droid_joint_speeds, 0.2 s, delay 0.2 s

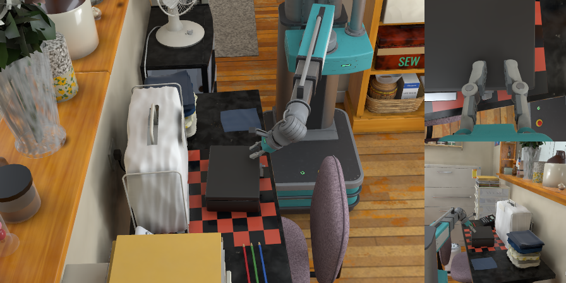R joints 15 86 111 -44 -93 -113, 658 -306 109, -23 -65 -72, -95 0 30, 18. Torso joints 501. Camera 2024 -366 1431, -73 -4 -68, -1 100 -5

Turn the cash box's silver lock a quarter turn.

[-0.14, 0.030, 0.029, -0.13, -0.53, -0.44, 0.74, 0.001]
